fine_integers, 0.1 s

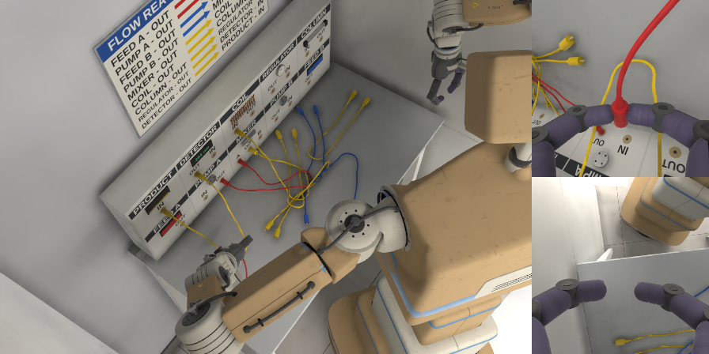R 404 -148 231, -19 -9 -98, -42 91 0, 22, tips 0 -20 130, 0 19 130. L 249 482 87, 53 -24 -81, -23 88 -42, 7, tips 0 12 129, 0 -12 130. Base. Camera -323 472 1390, 50 -8 -86, -31 -95 -9
40428,-14802,23060,6383,-28643,656,2238,0,-1969,12990,0,1929,13025,24924,48222,8667,-4614,25452,-4783,714,0,1193,12940,0,-1181,13020,0,0,0

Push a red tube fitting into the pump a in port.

40463,-14798,23074,6383,-28640,646,2278,0,-1956,12980,0,1989,13002,27722,48330,8380,-7914,24100,-4277,0,0,-776,11473,0,1841,10500,-3,-1,2
